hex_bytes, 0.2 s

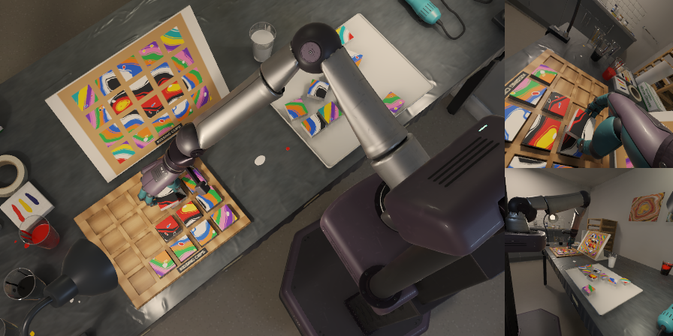R -229 1379 420, 0 100 0, -89 1 -46, 45, tips 14 16 124, 23 76 125, 6 76 125, -10 42 56, -22 42 51. Base. Camera 1448, 0 94 34, 100 0 0

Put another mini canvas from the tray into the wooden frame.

8099038378188046E1AE1800800800800800800800800800800800800800800800800800800
